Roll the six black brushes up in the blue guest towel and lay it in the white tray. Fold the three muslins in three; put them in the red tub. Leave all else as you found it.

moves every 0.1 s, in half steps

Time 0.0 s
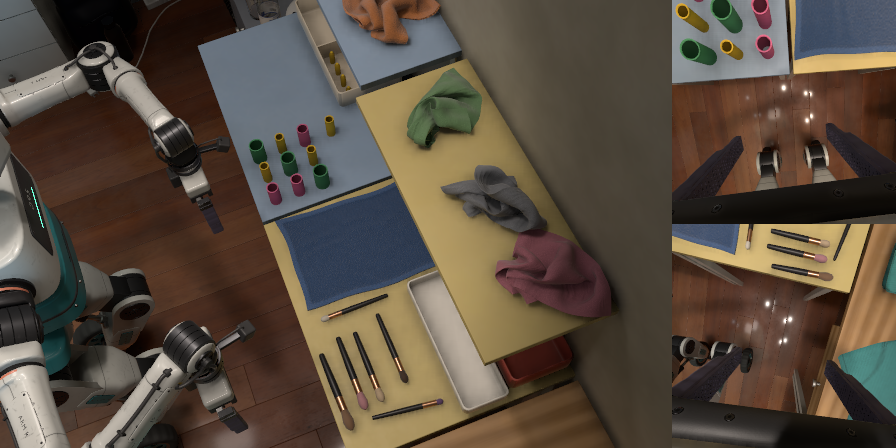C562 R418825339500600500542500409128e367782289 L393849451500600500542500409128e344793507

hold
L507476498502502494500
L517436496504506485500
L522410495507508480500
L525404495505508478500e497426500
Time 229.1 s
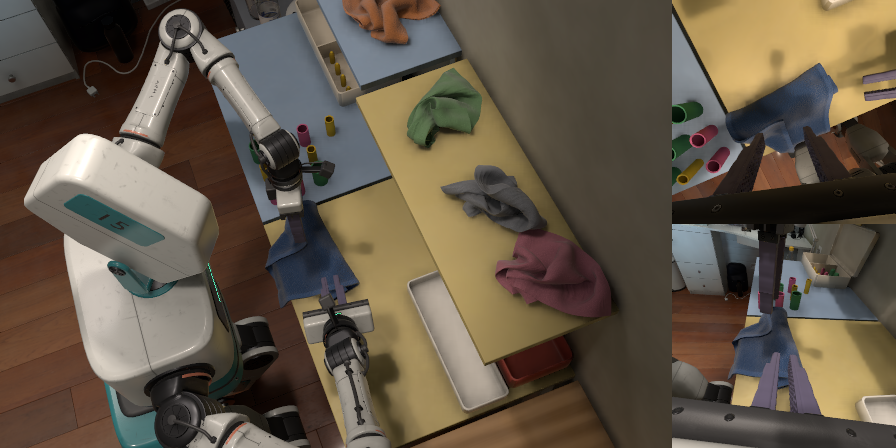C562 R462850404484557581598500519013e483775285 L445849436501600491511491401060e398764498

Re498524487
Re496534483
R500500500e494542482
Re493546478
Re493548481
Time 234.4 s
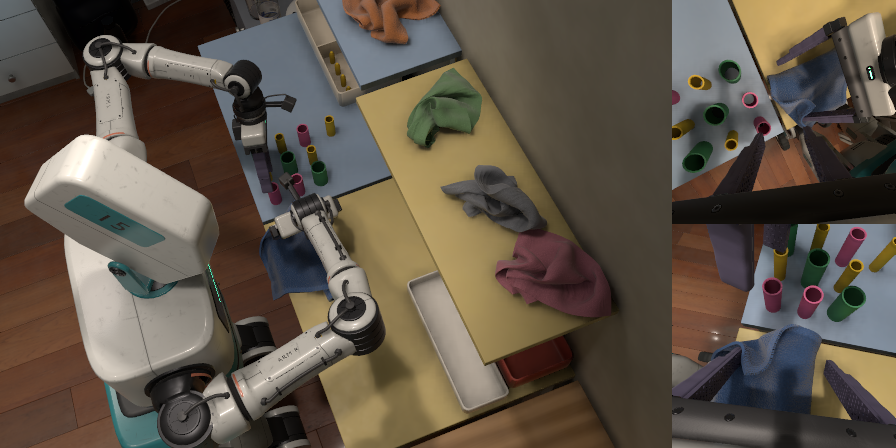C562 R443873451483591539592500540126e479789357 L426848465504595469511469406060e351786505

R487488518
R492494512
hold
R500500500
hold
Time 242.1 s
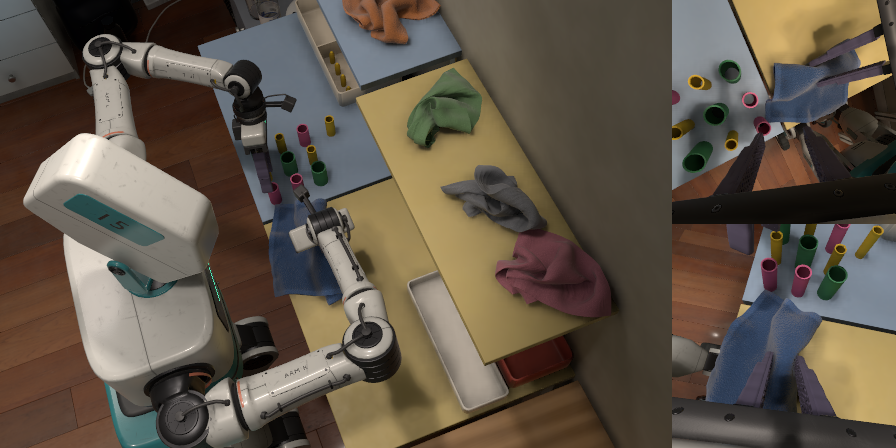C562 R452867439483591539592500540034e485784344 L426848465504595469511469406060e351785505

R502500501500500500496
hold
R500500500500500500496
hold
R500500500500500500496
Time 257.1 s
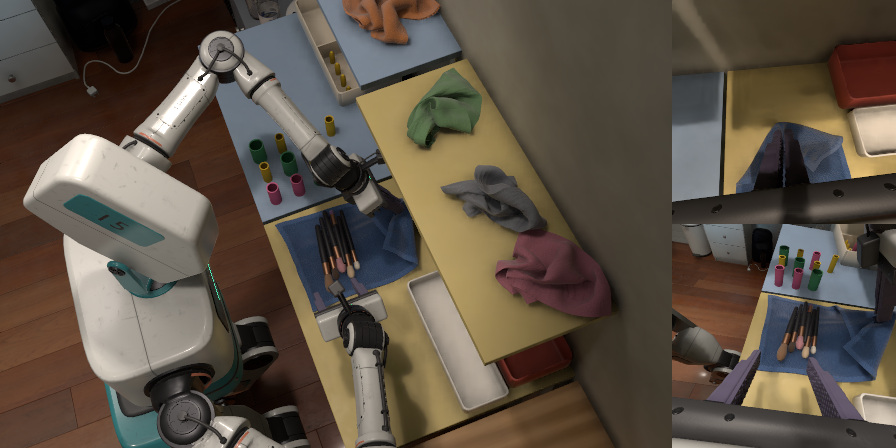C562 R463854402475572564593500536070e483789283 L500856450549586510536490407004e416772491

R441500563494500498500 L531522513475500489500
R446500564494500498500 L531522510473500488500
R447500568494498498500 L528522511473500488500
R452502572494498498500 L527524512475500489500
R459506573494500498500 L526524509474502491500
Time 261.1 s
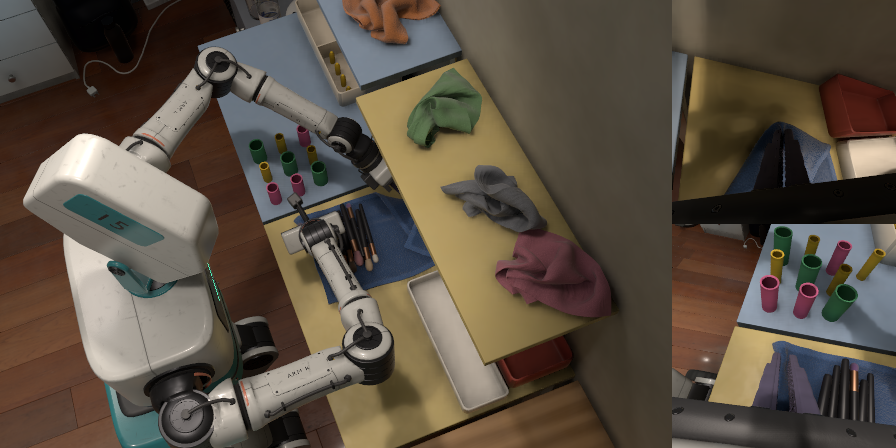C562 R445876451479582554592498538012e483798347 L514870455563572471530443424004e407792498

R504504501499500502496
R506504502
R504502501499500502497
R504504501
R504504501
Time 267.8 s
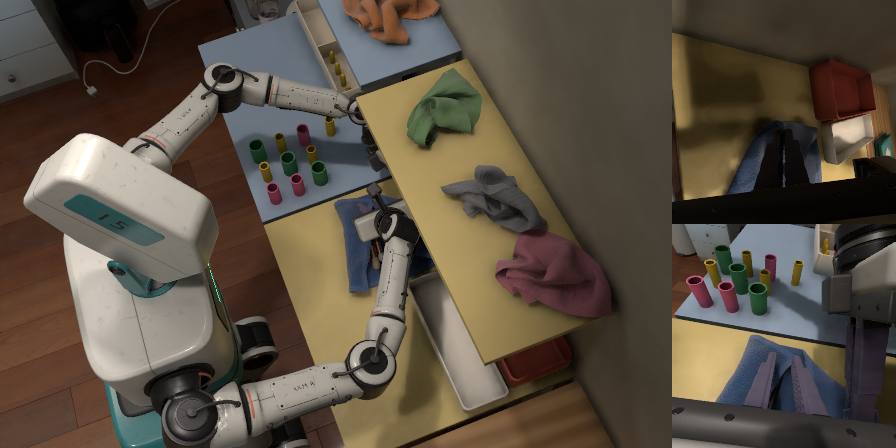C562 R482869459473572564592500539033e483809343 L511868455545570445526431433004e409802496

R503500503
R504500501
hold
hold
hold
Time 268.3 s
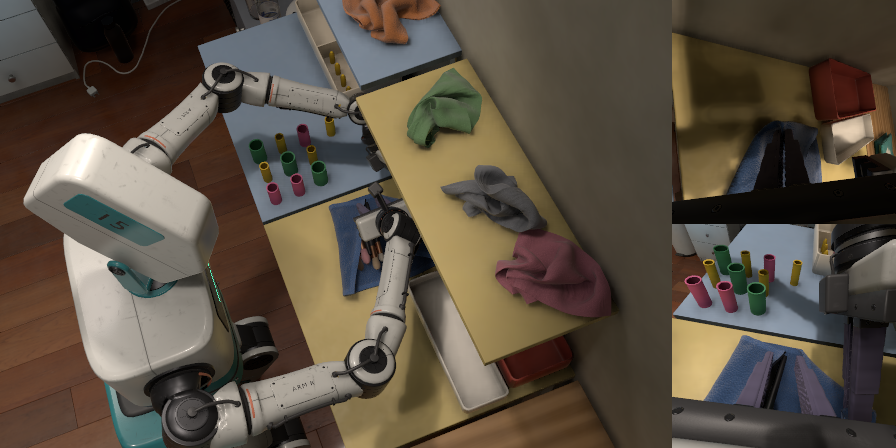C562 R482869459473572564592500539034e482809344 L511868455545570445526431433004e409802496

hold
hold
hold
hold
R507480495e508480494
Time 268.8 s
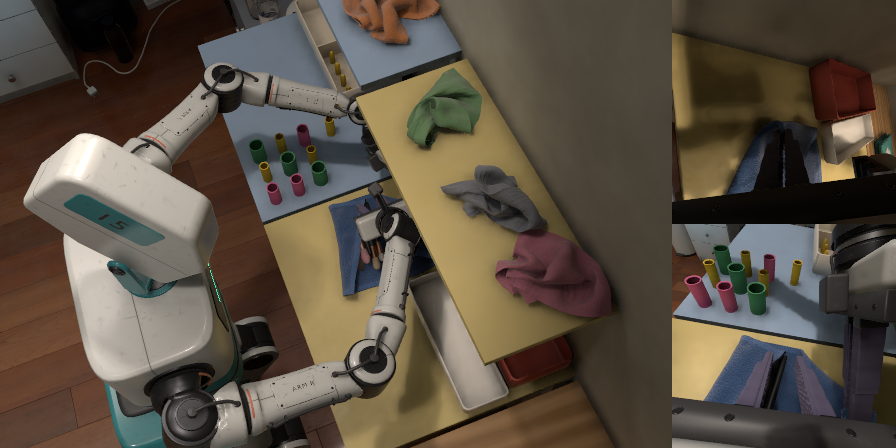C562 R482868459473572564592500539034e482809344 L511868455545570445526431433004e409802496

R512460489
R511458478
R504470464
R501478456
R495484454
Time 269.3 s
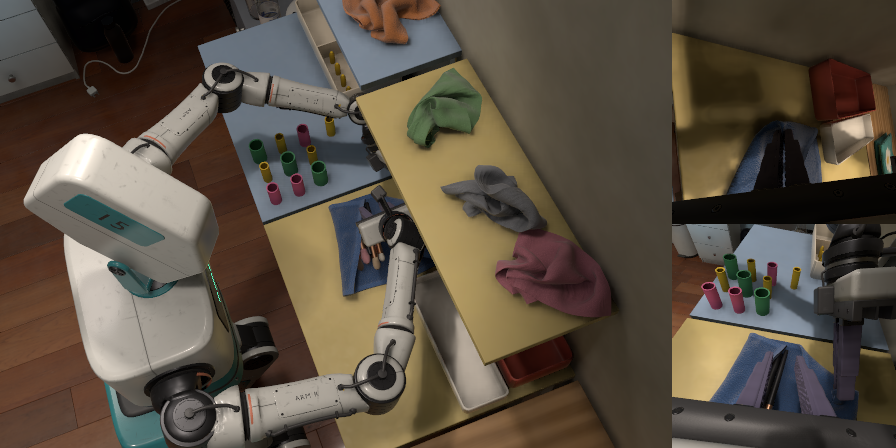C562 R484859450473572564592500538034e487803335 L511868455545570445526431433004e409802496

R490492453
R489498451
R485502453
R481506458e505494457
R488506474
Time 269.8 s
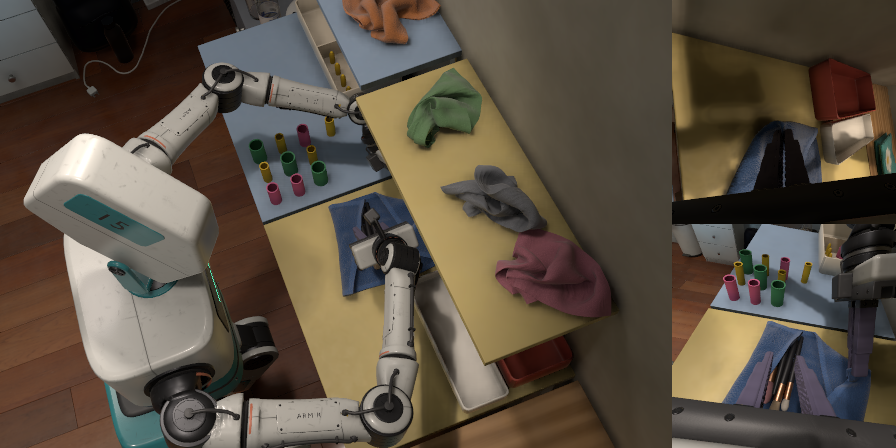C562 R480859438473572564592500538034e489802322 L511868455545570445526431433004e409802496

hold
hold
hold
hold
hold
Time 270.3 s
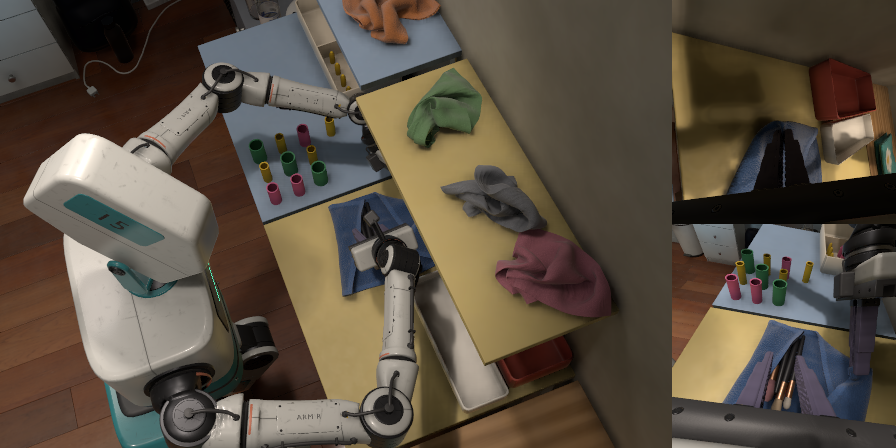C562 R480859438473572564592500539034e489802321 L511868455545570445526431433004e409802496

hold
R492510501499512504500
R483520499497524510500
R480524499497528513500
R480524502498528512500
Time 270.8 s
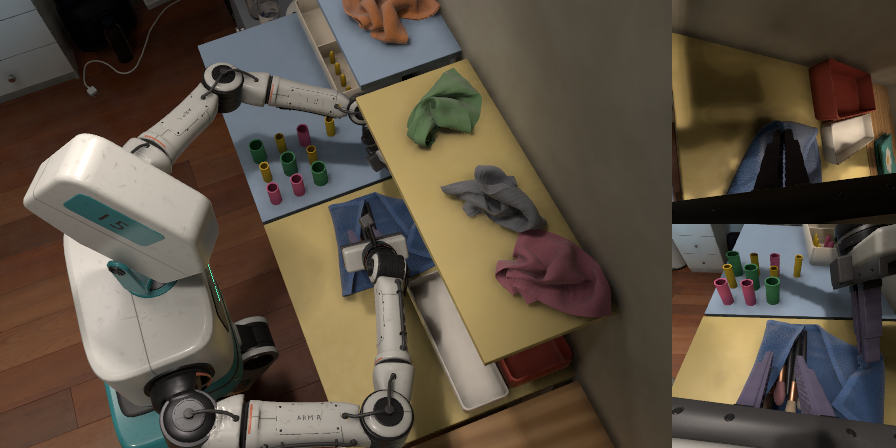C562 R477864438479571567597508523034e489801319 L511868455545570445526431433004e409802496

R479524500498528512500
R480522499498526512500e502490504
R487518500499516507500
R494512500
R500512500499500502500
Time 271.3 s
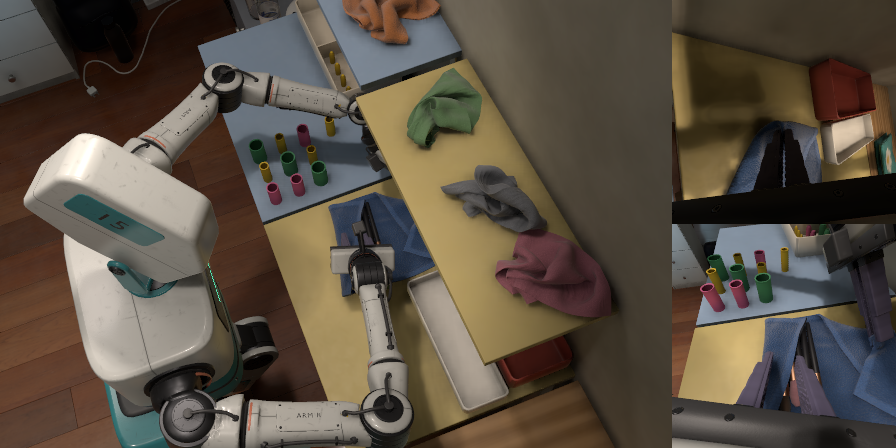C562 R473869438485571569599514508034e489800319 L511868455545570445526431433004e409802496

R500512500
R500510500
R500510500
hold
hold
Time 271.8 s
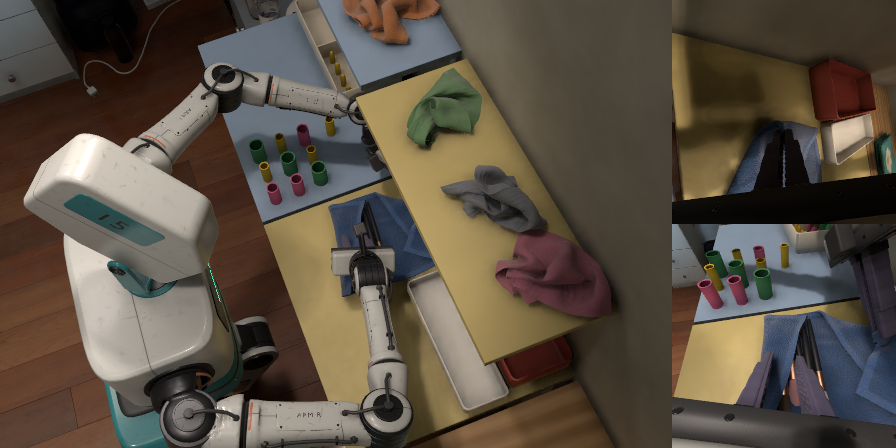C562 R473871438484571569599514508034e489802320 L511868455545570445526431433004e409802496

hold
hold
hold
hold
hold
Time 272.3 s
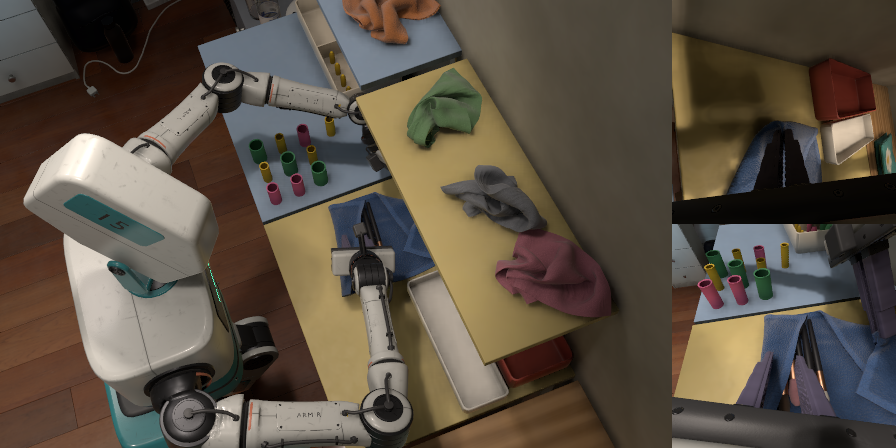C562 R473871438484571569599514508034e489802320 L511868455545570445526431433004e409802496

hold
hold
hold
hold
hold
hold
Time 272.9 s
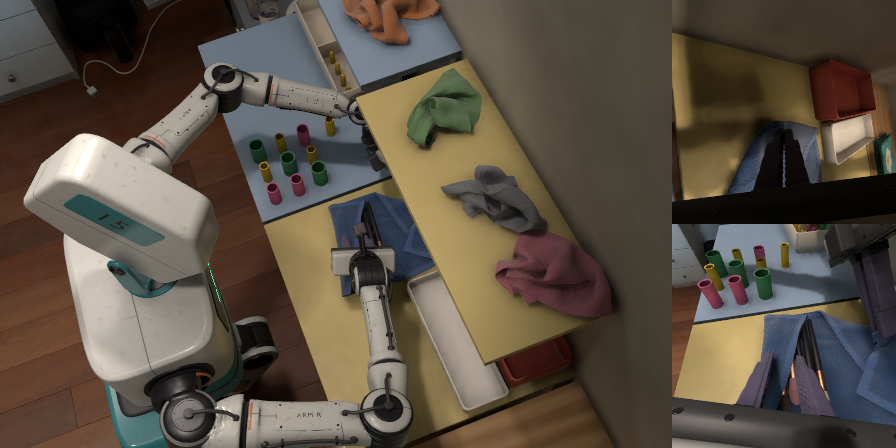C562 R473871438484571569599514508034e489802320 L511868455545570445526431433004e409802496

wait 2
R500502500
R500504500500500500496
R497504500500500497500
R496502499500500497492
R496502499500500497500
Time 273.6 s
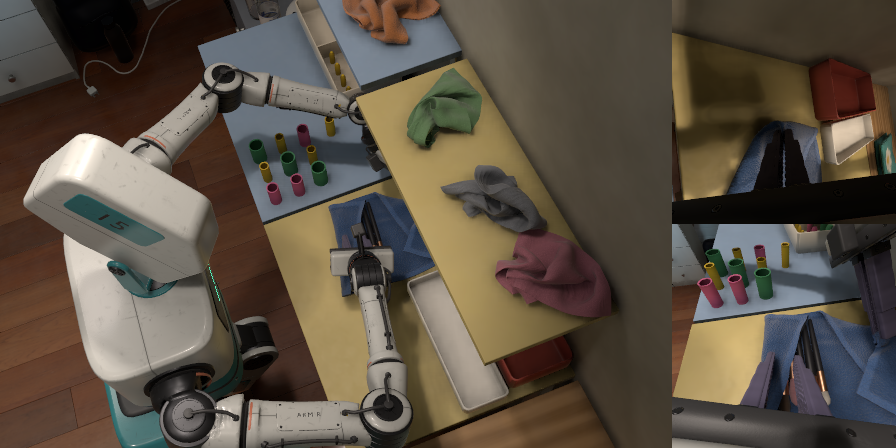C562 R473871438485571569599513508028e489802320 L511868455545570445526431433004e409802496

R496502499500500494494
R494500500500500494500
R494500500501500496496
R497500500501500496500
R497500500501500496496
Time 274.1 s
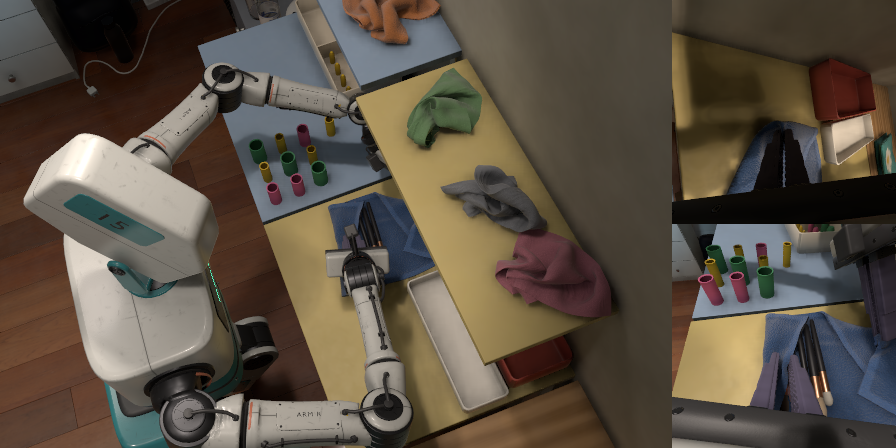C562 R472871438489571569599508508016e489801320 L511868455545570445526431433004e409802496

R494498500501500496500
R494498500498500496497
R497500500498500496500
R494500500501500496497
R496500499501500496500
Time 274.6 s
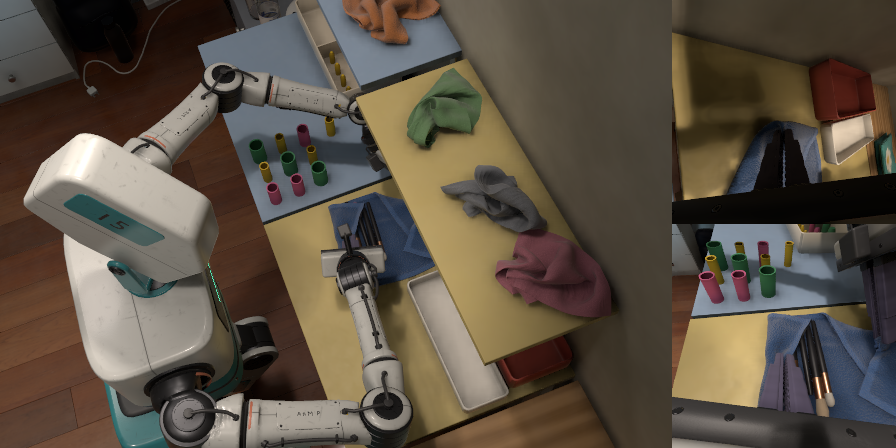C562 R471871438492572569600504508003e489802320 L511868455545570445526431433004e409802496

R496498499501500496500
R497500500501500496500
R497500500501500496500
R497500500500500497500
hold
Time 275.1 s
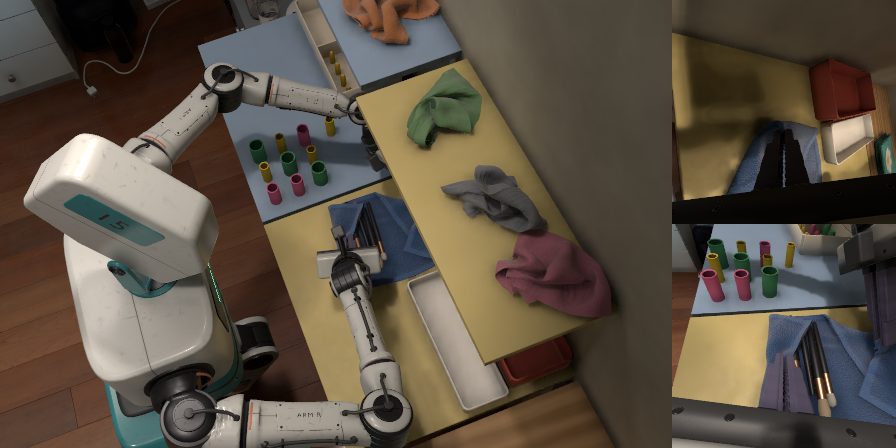C562 R470871438494572570600500508003e489803320 L511868455545570445526431433004e409802496

hold
R500500500
hold
hold
hold
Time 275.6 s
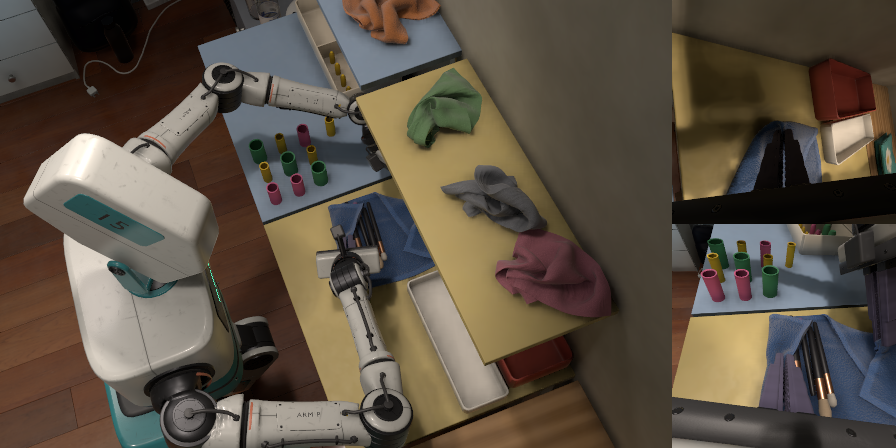C562 R470871438494572569600500508003e489803320 L511868455545570445526431433004e409802496

R504492501500496500500 L493486496507498498500
R507484504501490498500e506468502 L484474494515494497500
R507482504503490500500 L480466493518492497500
R506484502502490501500 L480466493517494499500
R506484502502490501500 L480468493514496499500
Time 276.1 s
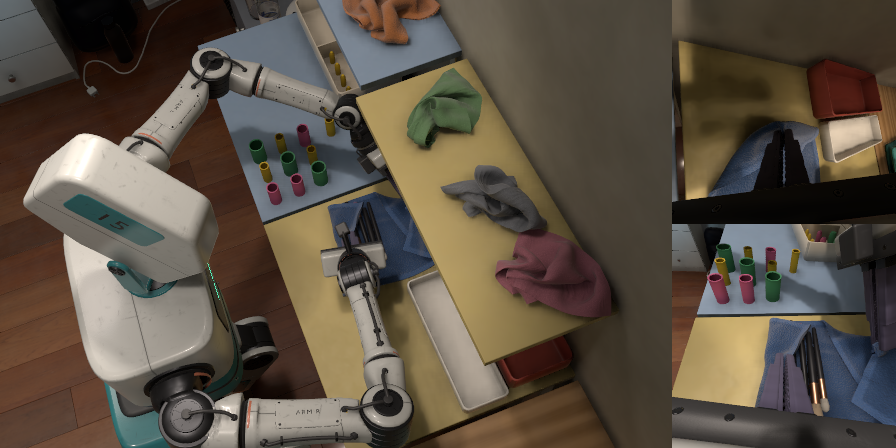C562 R471867438489571570599500515003e490797320 L507862453549576456528439426004e404793500

R502484501503492500500 L478468492513496500500e487456510
R500488500503494500500 L477470491510498501500e488458505
R500488500504494501500 L477468491510498501500
R502488501504494501500 L475470492509498502500
R500488500503492500500 L475468489509500502500
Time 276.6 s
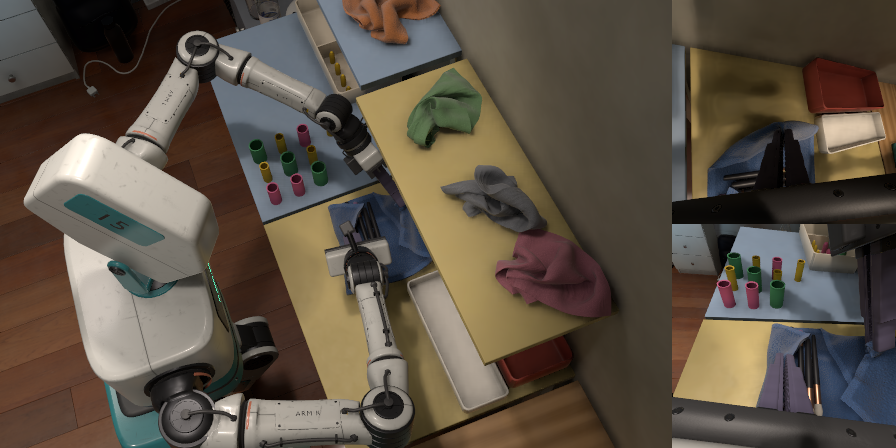C562 R471864439484569571598500522003e490796319 L501853451550579465531446421004e400782501

R498490499503492500500 L475470489509500502500
R498492499502494501500 L474470491509498502500
R498492499502494501500 L474472491509500502500
R498490499503494500500 L474472491509500502500
R498492499504494501500 L472472489509500505500
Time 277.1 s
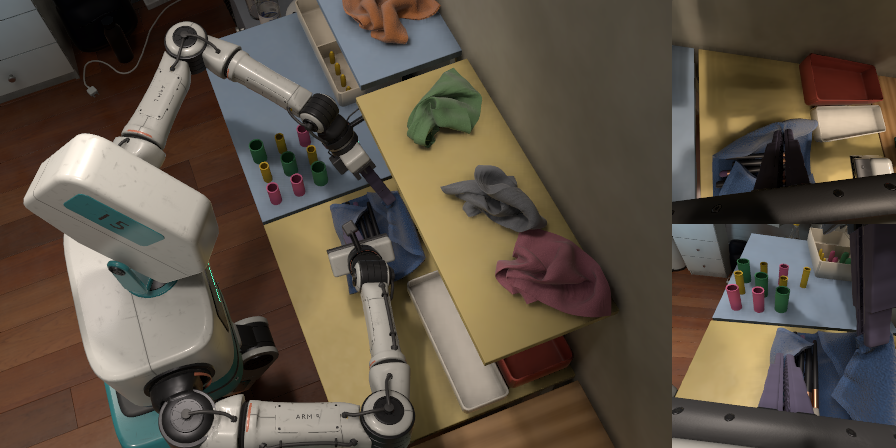C562 R471861438480567571596500528003e490797318 L494845448549583472532453418004e396776502

R498492499504494501500 L471472488509502508500
R498492499503494500500 L469474487508504509500
R497492497502496501500 L469474487507504511500
R494492498503496503500 L468474488508504512500
R493492496504494501500 L466476487508504512500
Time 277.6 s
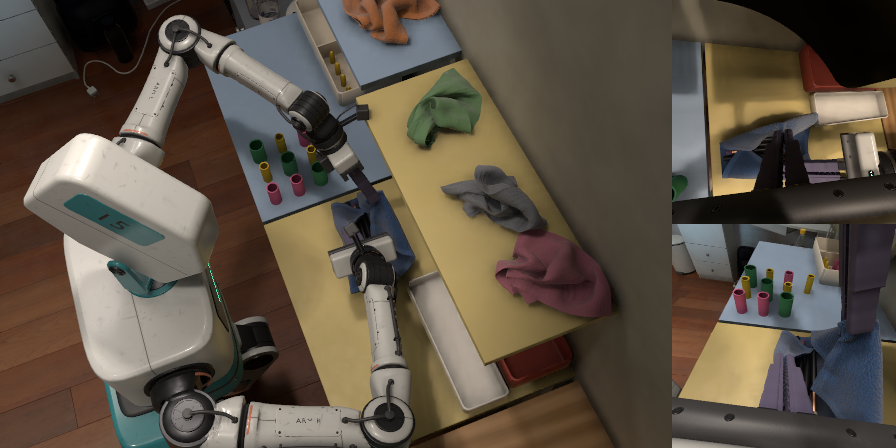C562 R470859438475565572595500532003e490799316 L486838445541588477533462414004e395771501

R493494496504494501500 L466476487508504512500
R493494496504496501500 L469478490507502511500e506472490
L480488493504502508500
hold
hold
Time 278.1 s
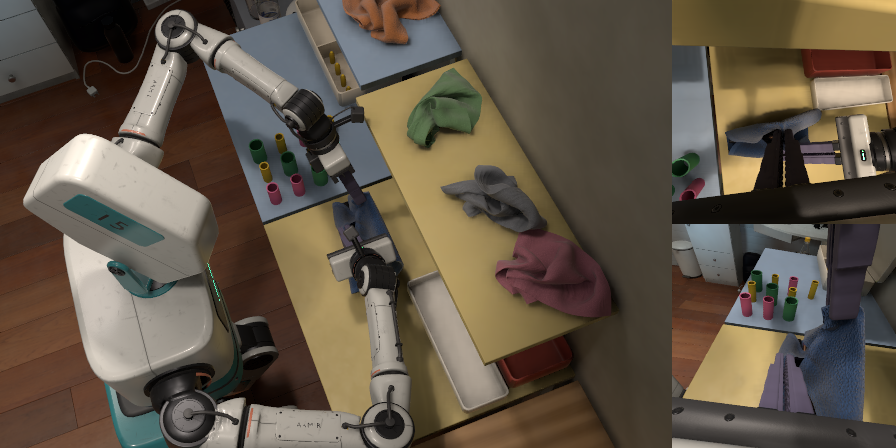C562 R469858437473563573594500535003e489801314 L479834443533592480534469411004e396766500

hold
L500498500
hold
hold
hold
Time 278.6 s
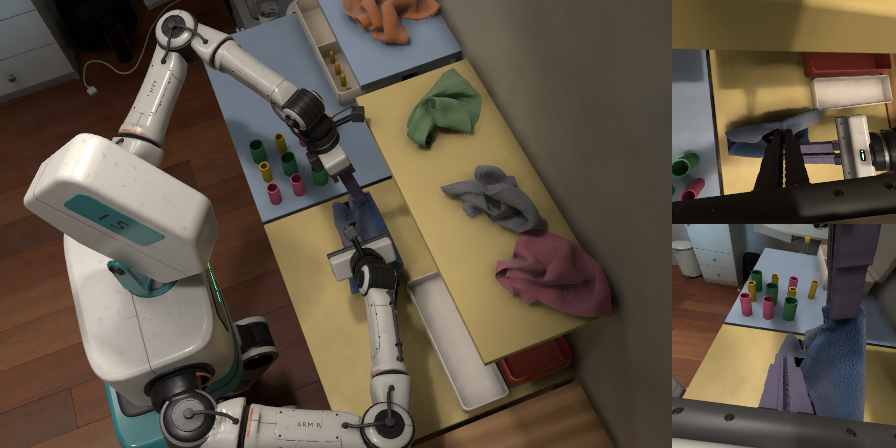C562 R469858437473563573594500535003e489801314 L479833443533592480534469411004e396766500

L500500500503500500500
hold
hold
hold
R498496499 L498496499
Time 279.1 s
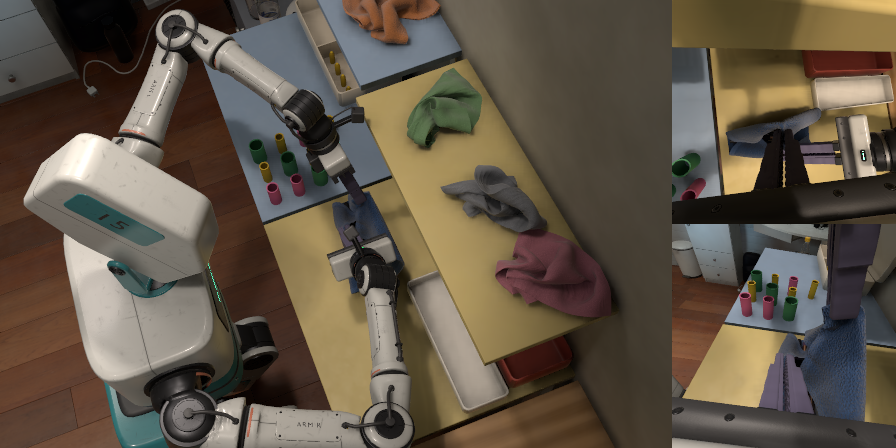C562 R469858437473563573594500535003e489801314 L479833443533592481534469411004e396766500

R498492499 L494492498500500503500
R498492499 L493488496
R499492502 L493488496500500503500
R500492500502498501500e501492498 L493490496
R498490499e501492498 L493490496500502503500
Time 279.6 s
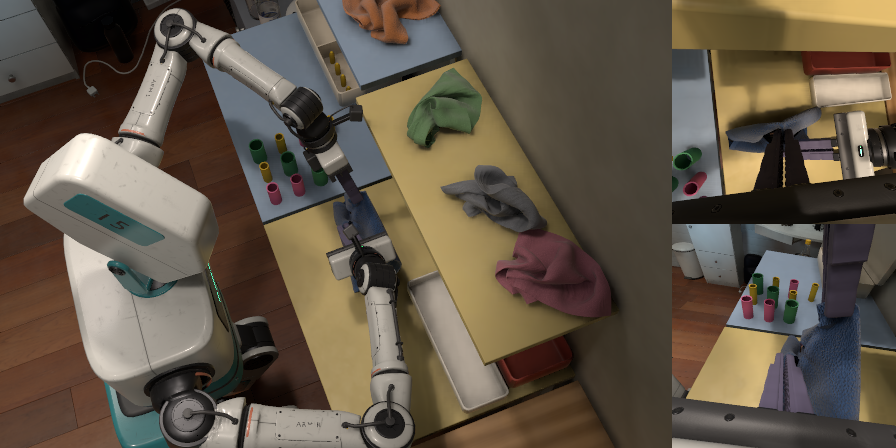C562 R468856437472562573594500535003e489799314 L478831442532593481535470411004e396765500

R498490499e501494496 L493490496
R497492500503500500500e500500497 L494490498502500501500
R500496500e500500497 L496494499502500501500
hold
hold
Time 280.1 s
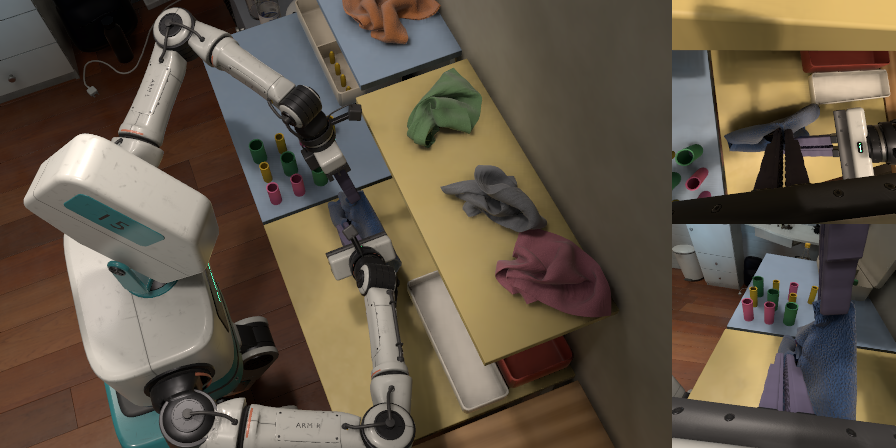C562 R468854437472561574594500535003e490799313 L476829441530593481535471411004e396764499

hold
hold
hold
hold
hold
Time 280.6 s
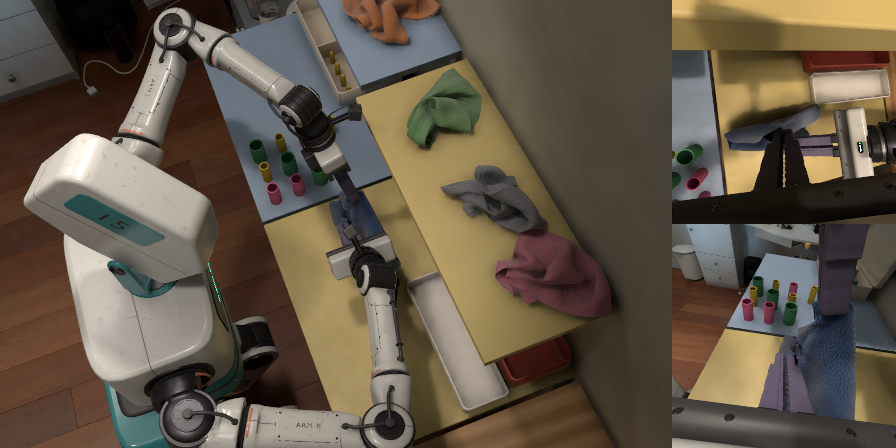C562 R468854437472561574594500535003e490799313 L476829441530593481535471411004e396764499

hold
hold
hold
hold
hold
R506502502502500501500
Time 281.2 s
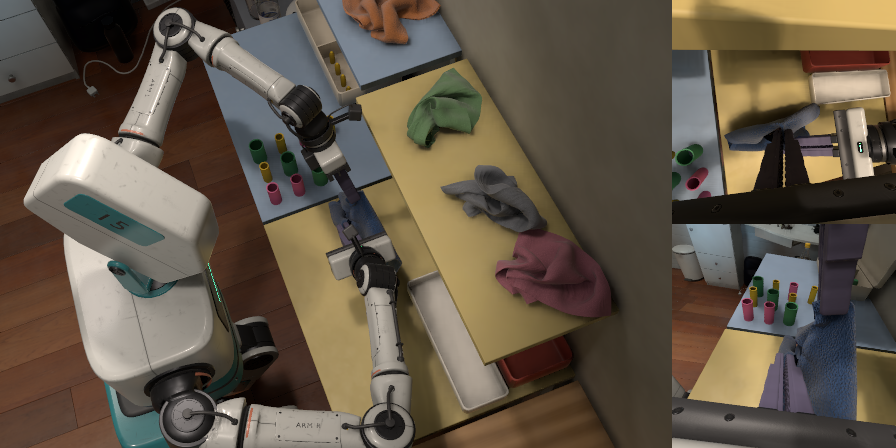C562 R468854437472561574594500535003e490799313 L476829441530593481535471411004e396764499

R513506503504500501500
R513508503506500502500 L502498501
R513508503506500502500
R513510503506500502500
R512512502506500502500 L499500502
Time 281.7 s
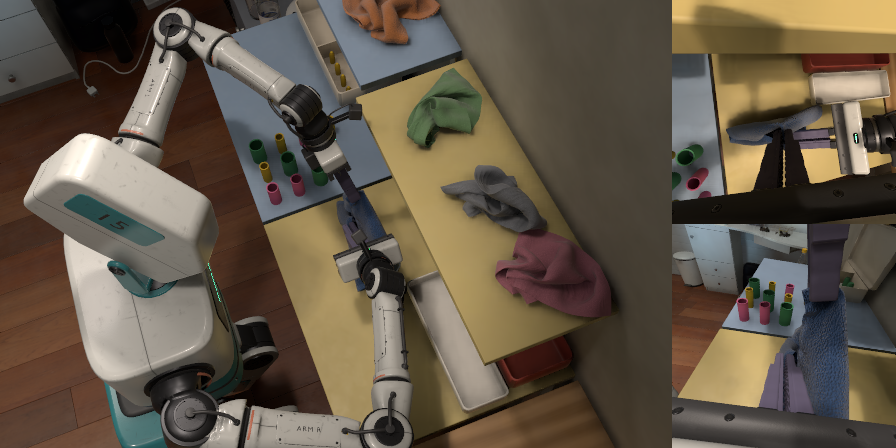C562 R472857438471557577593500536003e488805312 L476829441530593481535471411004e396764499

R512510502507500504500
R509510502509500502500
R510512501507502501500 L500500500500500503500
R510512501506502502500 L497500500
R510512501506500502500
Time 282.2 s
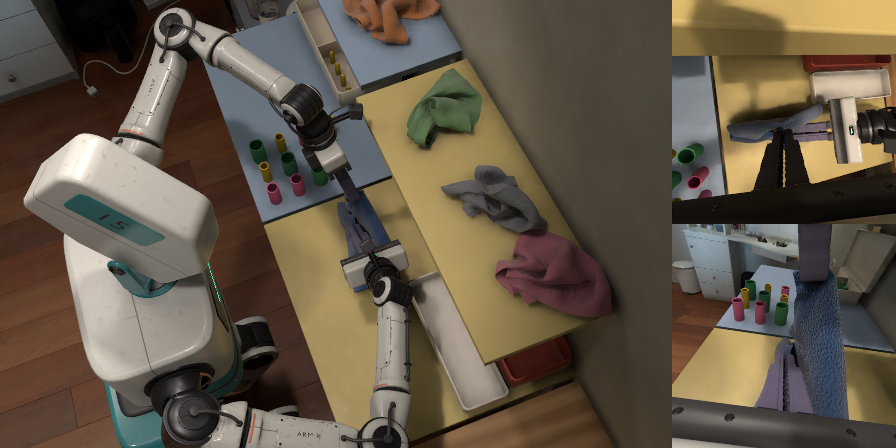C562 R475860438470551580594500535003e486812310 L476829442529594481535471411004e396764499

R507514501506500502500
R507514501506500502500
R507514501506500502500 L498500499499500502500
R503508500
hold
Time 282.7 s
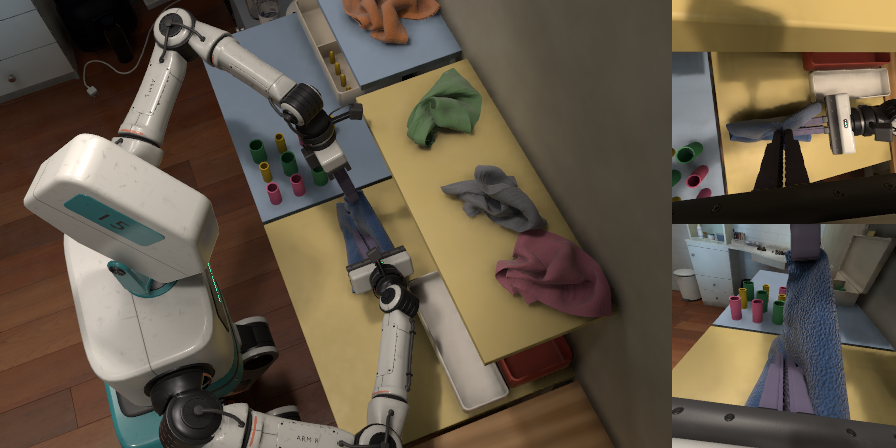C562 R476863438469547583594500535003e484819310 L476829441528594480535470411004e396764499

hold
hold
hold
hold
hold
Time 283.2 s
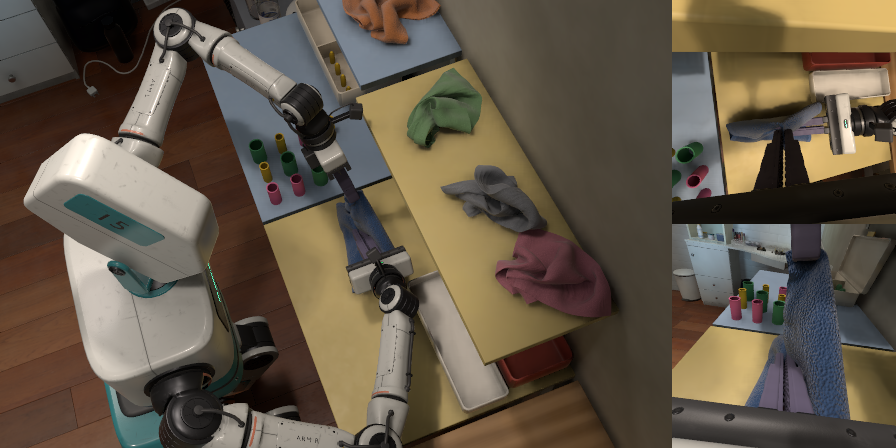C562 R476863438469547583594500535003e484819310 L476829441528594480535470411004e396764499

L485504496500502503500
L472508489498502506500
L468510486495502506500
L469512487495502506500
L469514487496504507500
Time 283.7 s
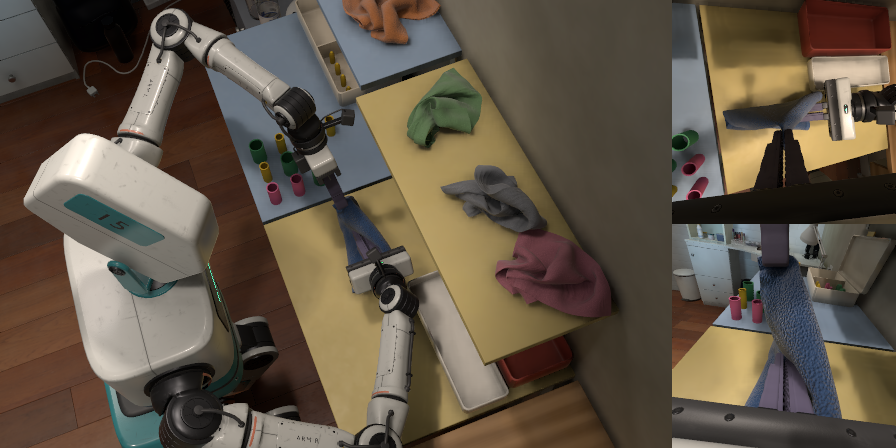C562 R476863438469547583594500535003e484818310 L469832439524594476535469412004e394766501

L469516487496504507500
L471518488498502506500
L471518488498502506500
L472520489498502506500
L475520489496502505500e492504504
